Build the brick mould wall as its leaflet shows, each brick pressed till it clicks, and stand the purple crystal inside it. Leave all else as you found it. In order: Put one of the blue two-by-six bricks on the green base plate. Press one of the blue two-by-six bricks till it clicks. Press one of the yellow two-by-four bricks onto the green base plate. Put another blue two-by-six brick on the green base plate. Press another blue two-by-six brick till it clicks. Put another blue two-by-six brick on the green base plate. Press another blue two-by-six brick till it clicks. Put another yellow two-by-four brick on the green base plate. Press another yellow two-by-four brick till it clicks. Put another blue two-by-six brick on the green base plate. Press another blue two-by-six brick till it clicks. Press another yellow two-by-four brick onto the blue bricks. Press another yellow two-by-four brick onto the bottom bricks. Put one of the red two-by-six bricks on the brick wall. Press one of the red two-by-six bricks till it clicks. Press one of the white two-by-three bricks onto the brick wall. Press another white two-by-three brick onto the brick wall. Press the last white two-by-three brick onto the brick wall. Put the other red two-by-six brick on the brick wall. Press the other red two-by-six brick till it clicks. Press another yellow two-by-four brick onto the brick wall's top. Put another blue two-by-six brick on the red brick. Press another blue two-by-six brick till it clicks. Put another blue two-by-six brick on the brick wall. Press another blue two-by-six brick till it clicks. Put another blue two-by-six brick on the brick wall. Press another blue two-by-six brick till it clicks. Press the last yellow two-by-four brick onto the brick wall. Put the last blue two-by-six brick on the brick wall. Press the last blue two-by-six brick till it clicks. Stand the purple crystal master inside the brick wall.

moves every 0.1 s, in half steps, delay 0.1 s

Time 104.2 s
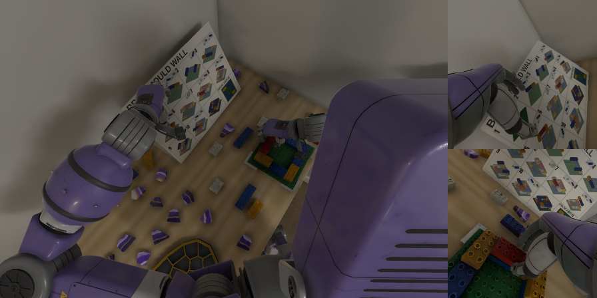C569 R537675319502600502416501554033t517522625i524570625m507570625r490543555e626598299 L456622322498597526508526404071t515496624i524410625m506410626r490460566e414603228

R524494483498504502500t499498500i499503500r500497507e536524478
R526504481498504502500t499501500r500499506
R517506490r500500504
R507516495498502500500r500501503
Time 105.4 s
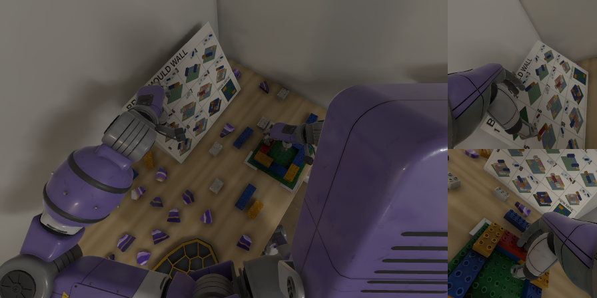C569 R542677316500600500418500557037t515519624i523571624m506572623r490540566e633604294 L456622321498597526508526404071t515496624i524410625m506410626r490460566e413604228

Ri501507502
Rm500506505
R508534497t500497500i501511502m500509505
R504518498495500494500t500494500i501516501m500514504
R500498502500500498500i501517501m500515504
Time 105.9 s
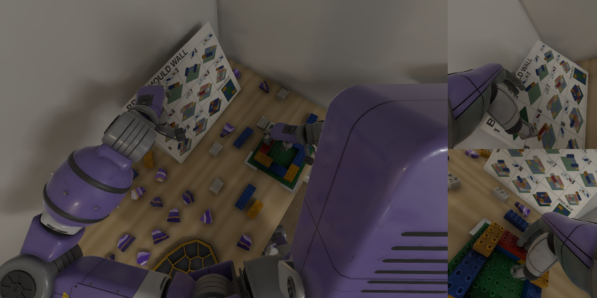C569 R542677316500600500418500557039t515518624i523572625m506573624r490540566e633604294 L456622321498597526508526404071t515496624i524410625m506410626r490460566e413604228

R500478514500500500500i501517500m500515503
R502458534502502498500i501515500m500514502e498468496
R514458565503502494500i500501499m500503499e494466499
R525466594505504493500i499492500m500494498e490470501
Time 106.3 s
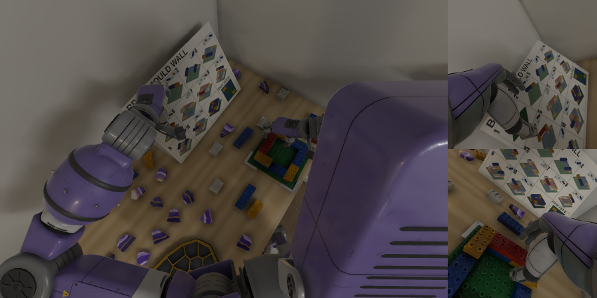C569 R543671320500600502418499557061t515514624i525590626m506589628r490540566e634601293 L456622322498597526508526404071t515496624i524410625m506410626r490460566e414603228

R531482613507504493500i499491500m500492498
R531490611509504493500m500494499
R519494574
hold
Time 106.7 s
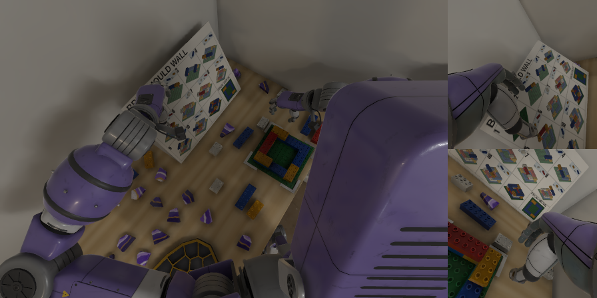C569 R549667343505600507420500559052t515513624i524581626m506581625r490540566e632597294 L456622322498597526508526404071t515496624i524410625m506410626r490460566e413603228

hold
hold
hold
hold
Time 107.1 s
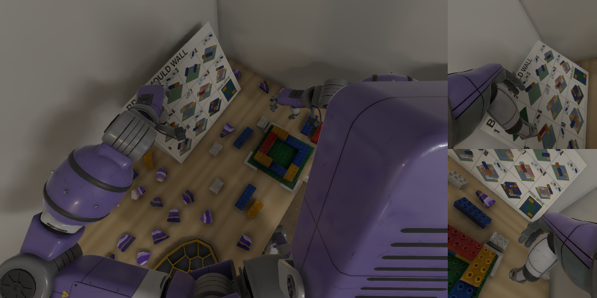C569 R550667344505600507420500559052t515513624i524580626m506580625r490540566e631597295 L456622322498597526508526404071t515496624i524410625m506410626r490460566e414603228

R514504551504502498500t500501500i500499500m500499500
R528508601507504493500t500507499i500496499m500496499r500500499e472500521
R532516623509504493500t500502500i500499500m500498500r501500500e459506531
R532524617509504493500m500501500r500500501e457512531
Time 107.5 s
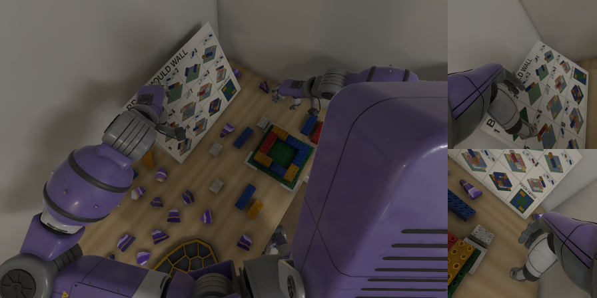C569 R553668357508599510421500561046t515517624i523578625m506578625r490540566e628597297 L456622322498597526508526404071t515496624i524410625m506410626r490460566e413603228

R528532603509504493500m500501500r500500501
R524538586507504495500t500498500m500501500
R515544557506504497500t500499500
R508544531504502498500
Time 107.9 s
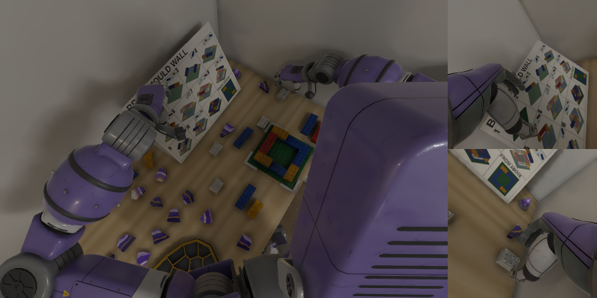C569 R559676378512598515423500563049t515515624i524579626m506579625r490540566e618604304 L456622322498597526508526404071t515496624i524410625m506410626r490460566e414604229

R504528514
hold
R500502500502500500500
hold
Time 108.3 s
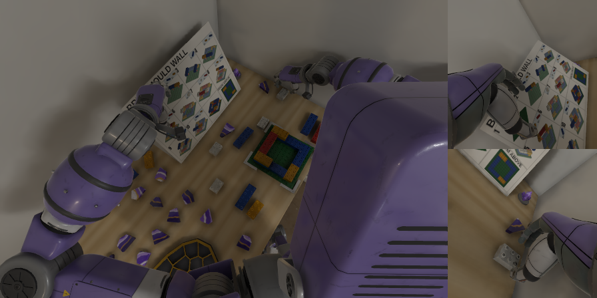C569 R560680380513598516423500563049t515515624i524579626m506579625r490540566e617606305 L456622322498597526508526404071t515496624i524410625m506410626r490460566e414604229

hold
R500514500t500503500i500497500m500497500
R502530500t500505500i500495500m500495500
R500534500t500505500i500495500m500495500
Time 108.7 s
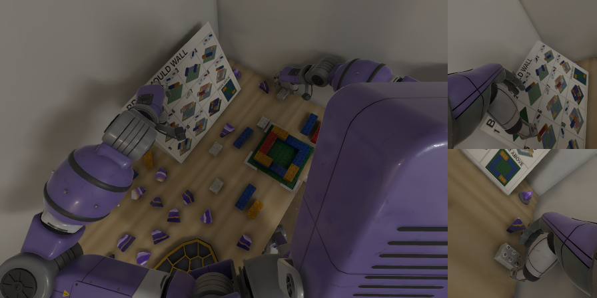C569 R560682380513598516423500563046t515516624i524578626m506577625r490540566e617606305 L456622322498597526508526404071t515496624i524410625m506410626r490460566e414604229

R500526500t500504500i500494500m500495500e494510503
R500516498t500504500i500494500m500495500e494502503
R500508500i500494500m500495500
Rt500504500i500494500m500495500
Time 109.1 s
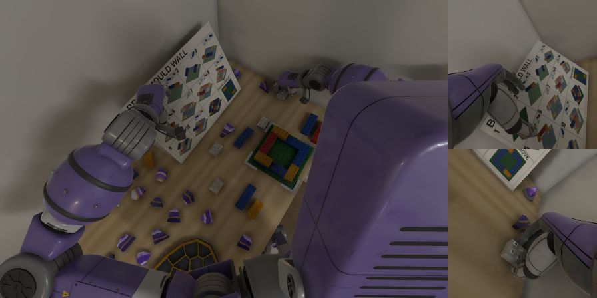C569 R560687380513598516422500563034t515522624i524570626m506571625r490540566e615608306 L456622322498597526508526404071t515496624i524410625m506410626r490460566e414603228

Rt500504500i500494500m500495500
Rt500499500i500499500m500495500
Rt500506499i500496499m500497499r500500499
Rt502521495i499490497m500492497r500500497
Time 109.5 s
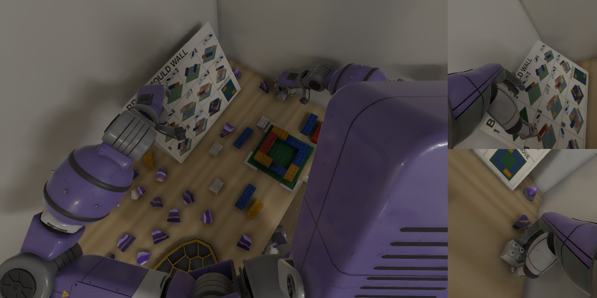C569 R560687380513598516423500563030t515522625i524566626m506566626r490540566e615608306 L456622322498597526508526404071t515496624i524410625m506410626r490460566e413603228

Rt503534488i498484495m499487494
R500496500t504537486i497482494m499484493r500500497
R500470500i497480493m499483492r500500497
R499442494500496500500m499482492r500500497
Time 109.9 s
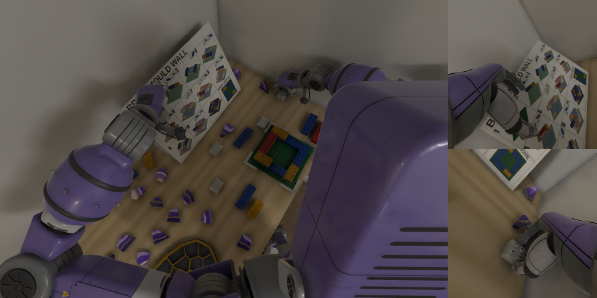C569 R560686380513598516423500563026t515525624i523566626m506566625r490540563e615608306 L456622322498597526508526404071t515496624i524410625m506410626r490460566e413603228

R492428463500480500500r500500497
R486428427500460500500r500500497e551472470
R480444400500444500500e558482463
R476462382498434500500t504536485m500483493r500501498e554498464
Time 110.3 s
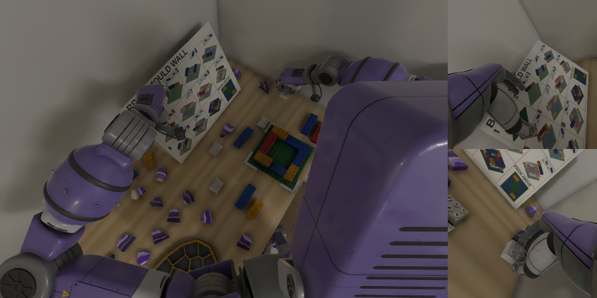C569 R558671370510598519411500547025t515525624i524565626m505565625r490540559e623603302 L456622322498597526508526404071t515496624i524410625m506410626r490460566e413603228

R476476376498430500500e550508464
R475480372498428500500e541512469
R475490372498430500500m500483492r500501498e529512476
R473494372498428500500e518508486
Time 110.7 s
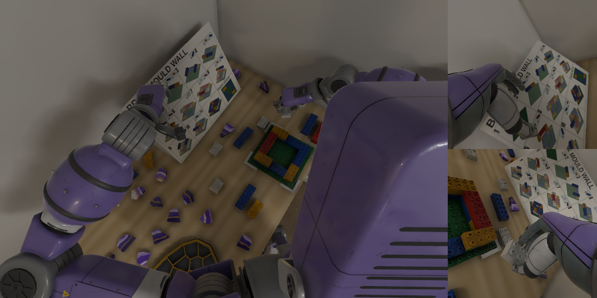C569 R552666344500598522400500498025t515525624i524565626m506566625r490541557e633603294 L456622322498597526508526404071t515496624i524410625m506410626r490460566e414604228

R473500372496428500500
R473504372496428500500
R473510372498428500500
R476516378498430500500e484506516
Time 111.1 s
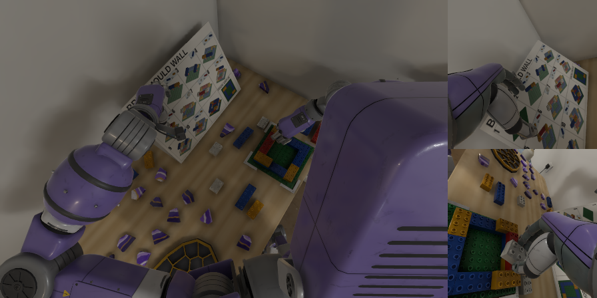C569 R546666317489598519415500448025t515525624i524565626m507566625r490542556e636605292 L456622322498597526508526404071t515496624i524410625m506410626r490460566e413604229

R478528396498440500500e472506523
R483542419498454500500e472514523
R490552451496472500500e478520519
R496548482498490500500
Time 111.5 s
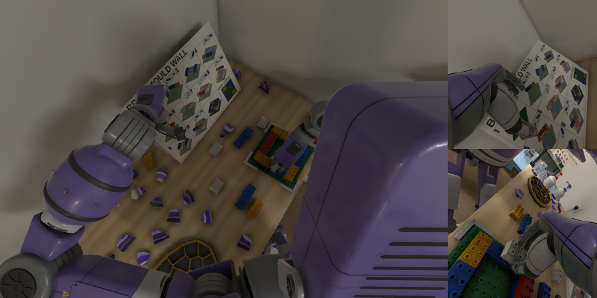C569 R542673297482598513441500419025t515525624i524565626m507566625r490542556e631607296 L456622322498597526508526404071t515496624i524410625m506410626r490460566e414604229

R500532496
hold
hold
R500500500
hold
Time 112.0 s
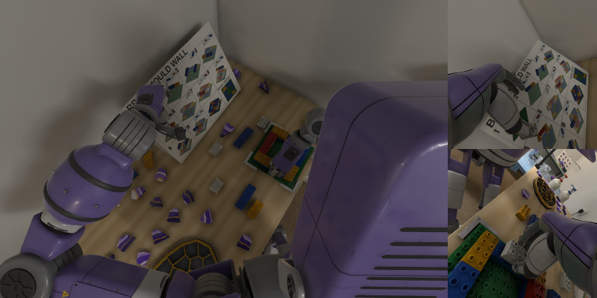C569 R542678296482598512443500418025t515525624i524565626m507566625r490542556e630610297 L456622322498597526508526404071t515496624i524410625m506410626r490460566e414603228

R498502504498502500500
R496504504
R496504504
R498504502
R500504500
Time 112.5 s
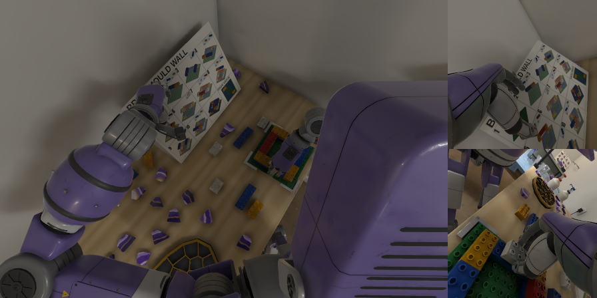C569 R541679296482598511442499419025t515525624i524565626m507566625r490542556e629611298 L456622322498597526508526404071t515496624i524410625m506410626r490460566e414603228

R502506500
R502508500
R502512500500500498500
R502518500t505536486m498482492r500501500
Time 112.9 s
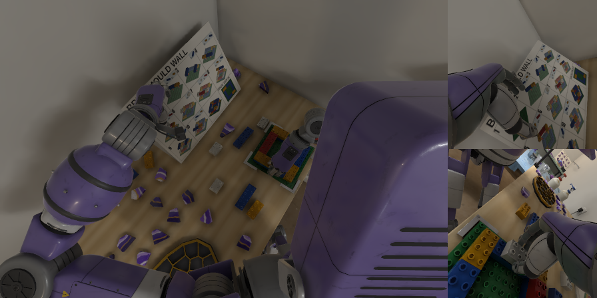C569 R541680296482598511442499419025t515525624i524565626m507566625r490542556e629611298 L456622322498597526508526404071t515496624i524410625m506410626r490460566e414603228

R504524500
R504524500
R504518502
R502510502
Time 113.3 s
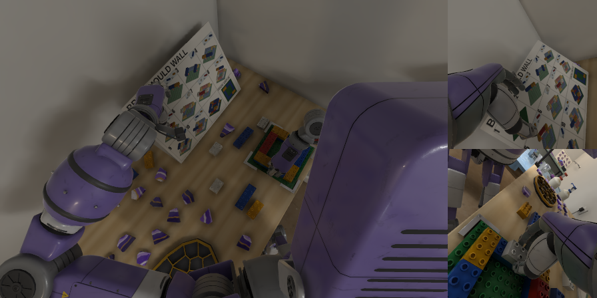C569 R541681296482598512442499419025t514525624i524565625m506565625r490543556e629612298 L456622321498597526508526404071t515496624i524410625m506410626r490460566e414603228

R500504502
R500502502
hold
hold
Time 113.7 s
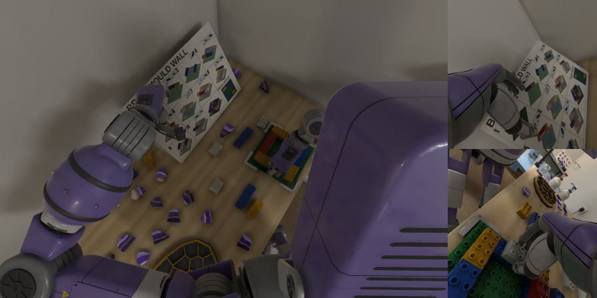C569 R541681296483598511442499419025t515525624i524565626m506566625r490543556e629612298 L456622322498597526508526404071t515496624i524410625m506410626r490460566e413603228

R500504500t504536485m500483492
Rt503528491i498485496m500487495
R500502500t501510498i499495499m500495499
R500500500t500499500i500501500m499500500
Rt500499500i500501500m499501500
R500496502t500499500i500502500m499502500
R500472502t500499500i500502500m500502500
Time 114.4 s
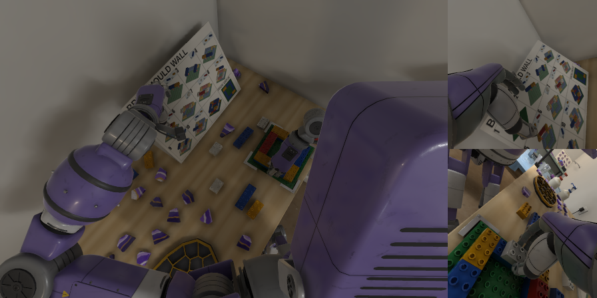C569 R541680296483598511442499419030t515523624i524567626m506567626r490543556e629612298 L456622322498597526508526404071t515496624i524410625m506410626r490460566e413603228

R499448506500506500500t500496499i500506499m500505499r500499502
R496438531498528498500t500492499i500510499m500511499r500499505e511468491
R492442555495552494500t500492500i500509500m500509500r500497506e509464491
R490460572493564493500t500495500r500498506e502470496
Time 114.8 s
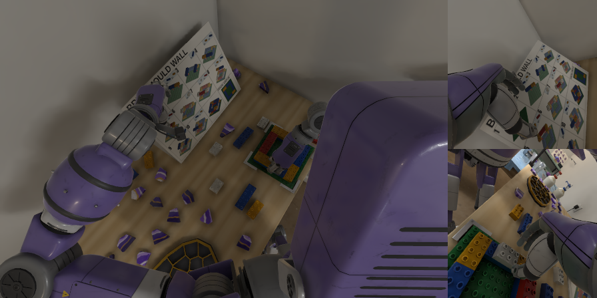C569 R541671299485598512435499424040t514519624i524573625m506573625r490542558e630608297 L456622322498597526508526404071t515496624i524410625m506410626r490460566e413604228

R489476576493568495500r500499505e500476498
R489490578492570497500t501500501e496482500
R489496578492570497500m501500500r500500502
R491502578492570497500
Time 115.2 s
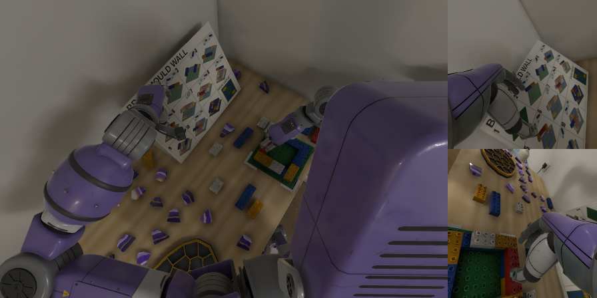C569 R539665315495599511407499464050t515514624i524579626m506579625r490540565e630602296 L456622322498597526508526404071t515496624i524410625m506410626r490460566e414604229

R491508576492568499500t500501500
R491516576492568501500e472480515
R491522578494568501500
R490536574494566501500
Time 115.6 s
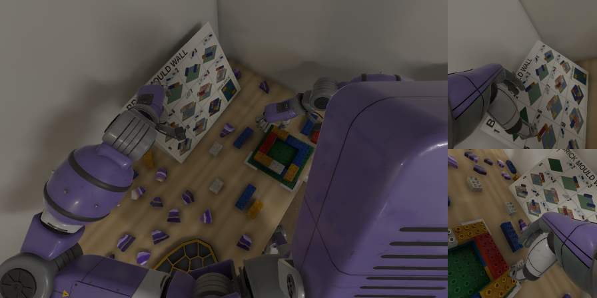C569 R537667331501600505401500515049t515515625i524579626m507578625r490540566e626599299 L456622322498597526508526404071t515496624i524410625m506410626r490460566e414603228

R491548565494560503500
R495552545496540502500
R499548522500520502500
R501532508
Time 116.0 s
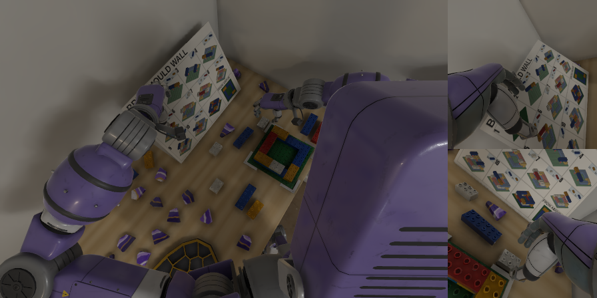C569 R536677345500600499416501554049t515515625i524579626m507578625r490540566e618600304 L456622322498597526508526404071t515496624i524410625m506410626r490460566e414603228

R500512500
hold
hold
R500516500t500503500i500497500m500497500e491502505
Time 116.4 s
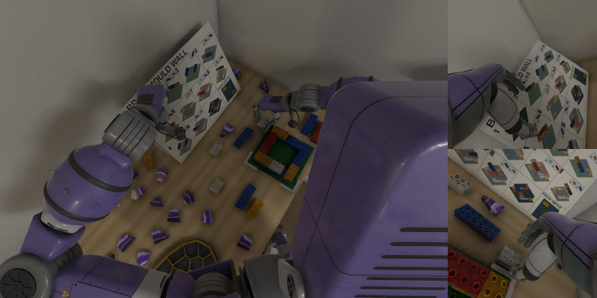C569 R535679345500600500417500556049t515515625i524579626m507578625r490540566e618601304 L456622322498597526508526404071t515496624i524410625m506410626r490460566e414603228

R500532500500502500500t500505500i500494500m500495500
R500534500t500505500m500495500
R500526500t500505500i500494500m500495500e502526502
R500516500t500504500i500494500m500495500e500524502
